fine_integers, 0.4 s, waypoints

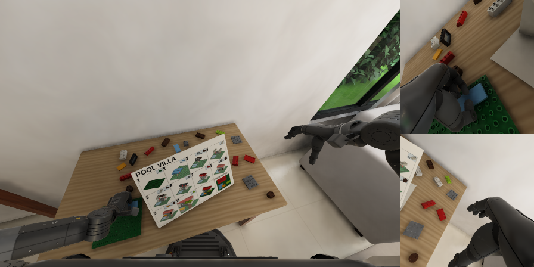R 367 -367 327, 0 0 -100, 96 26 0, 96, tips 15 -12 123, 21 106 124, 4 106 125, -13 107 122, -28 104 102. L 255 338 17, 0 0 -100, -97 -23 0, 3, tips 18 -32 107, 19 -57 108, 6 -44 74, -10 -40 66, -22 -39 60. Base. Head 0 47. Camera 70 0 725, 68 0 -73, 0 -100 0
36679,-36698,32665,-19049,-24963,-15,9600,1500,-1209,12305,2110,10568,12423,396,10635,12531,-1254,10674,12161,-2816,10440,10221,25481,33824,1739,-24643,19430,28,314,1755,-3201,10708,1856,-5672,10836,619,-4359,7415,-988,-4037,6587,-2160,-3856,5998,0,0,0,2,8197

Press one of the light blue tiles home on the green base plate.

36689,-36643,32679,-19214,-24960,-63,9600,1492,-1200,12307,2113,10562,12425,393,10631,12533,-1256,10666,12164,-2816,10434,10224,25455,33812,951,-24662,19448,-136,0,1772,-3739,10666,1919,-5115,10753,613,-4367,7325,-993,-4035,6591,-2134,-3906,5929,-61,-26,1,7,8195
